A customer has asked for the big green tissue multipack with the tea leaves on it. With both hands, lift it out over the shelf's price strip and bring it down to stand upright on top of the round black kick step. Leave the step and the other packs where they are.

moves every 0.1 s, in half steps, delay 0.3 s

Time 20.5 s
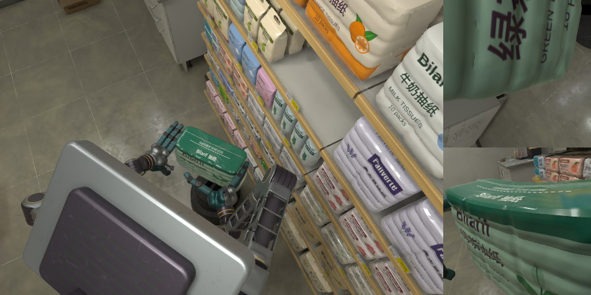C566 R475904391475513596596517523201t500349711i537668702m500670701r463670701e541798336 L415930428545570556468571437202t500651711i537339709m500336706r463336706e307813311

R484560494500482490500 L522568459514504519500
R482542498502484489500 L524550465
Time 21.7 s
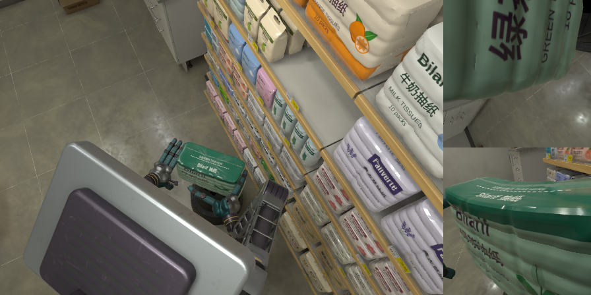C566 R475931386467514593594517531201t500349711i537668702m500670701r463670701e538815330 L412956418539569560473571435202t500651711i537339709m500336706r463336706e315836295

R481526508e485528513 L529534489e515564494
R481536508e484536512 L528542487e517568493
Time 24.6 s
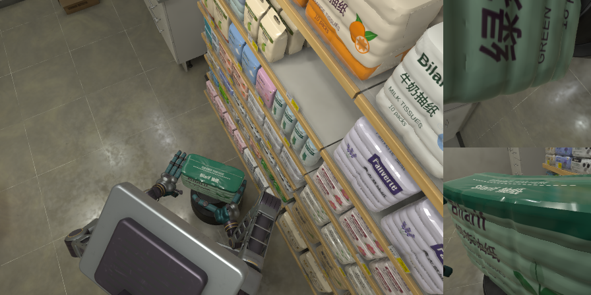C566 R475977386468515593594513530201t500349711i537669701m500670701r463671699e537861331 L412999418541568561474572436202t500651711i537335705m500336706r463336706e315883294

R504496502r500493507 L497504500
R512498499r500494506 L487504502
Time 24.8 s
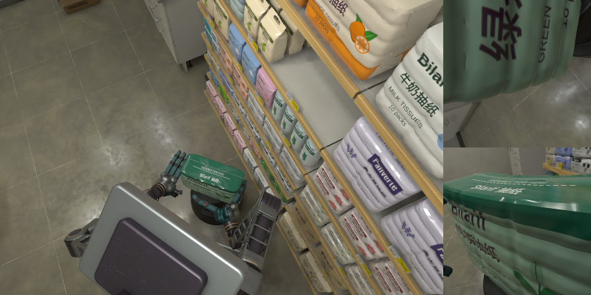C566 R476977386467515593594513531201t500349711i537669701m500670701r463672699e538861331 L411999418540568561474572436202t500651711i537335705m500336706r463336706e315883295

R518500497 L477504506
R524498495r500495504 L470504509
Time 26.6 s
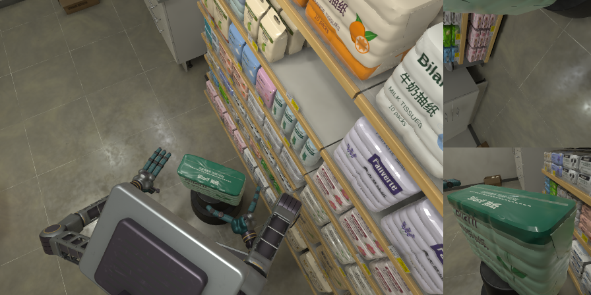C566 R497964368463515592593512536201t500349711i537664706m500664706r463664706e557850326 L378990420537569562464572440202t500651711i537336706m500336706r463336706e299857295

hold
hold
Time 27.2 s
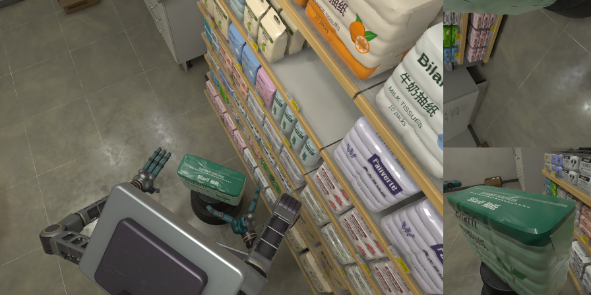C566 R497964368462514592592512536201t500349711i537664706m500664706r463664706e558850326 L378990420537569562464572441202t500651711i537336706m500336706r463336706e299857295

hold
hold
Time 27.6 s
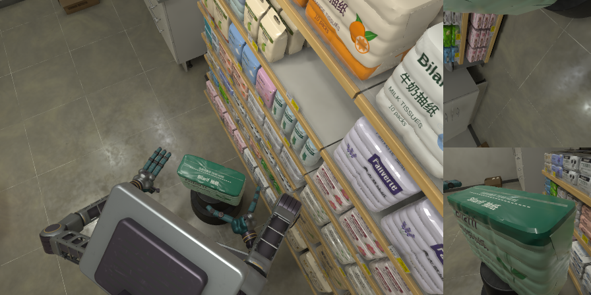C566 R497964368462514592592512536201t500349711i537664706m500664706r463664706e558850326 L378990420537569562464572441202t500651711i537336706m500336706r463336706e299857295

hold
hold
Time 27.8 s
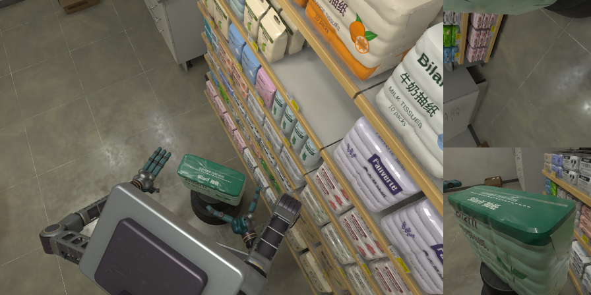C566 R497964368462514592592512536201t500349711i537664706m500664706r463664706e558850326 L378990420537569562464572441202t500651711i537336706m500336706r463336706e299857295

hold
hold
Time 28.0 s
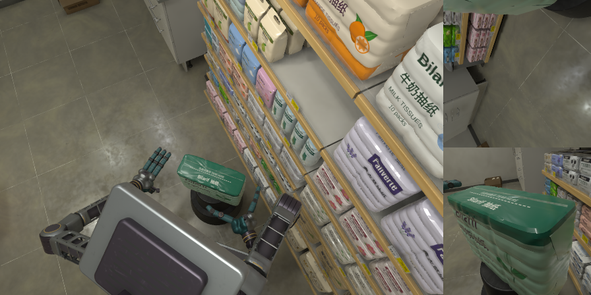C566 R497964368462514592592512536201t500349711i537664706m500664706r463664706e558850326 L378990420537569562464572441202t500651711i537336706m500336706r463336706e299857295

hold
hold
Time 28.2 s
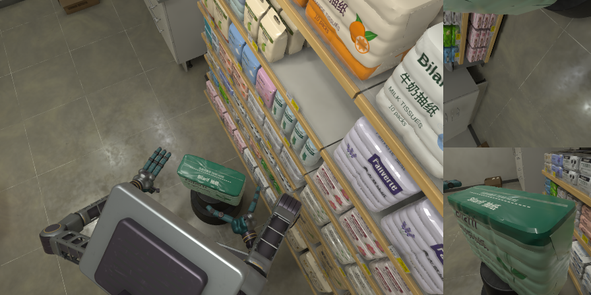C566 R497964368462514592592512536201t500349711i537664706m500664706r463664706e558850326 L378990420537569562464572441202t500651711i537336706m500336706r463336706e299857295

hold
hold
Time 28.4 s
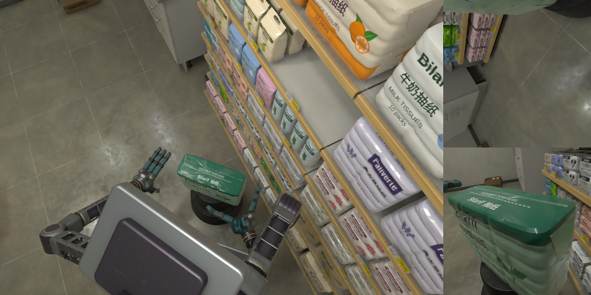C566 R497964368462514592592512536201t500349711i537664706m500664706r463664706e558850326 L378990420537569562464572441202t500651711i537336706m500336706r463336706e299857295

done
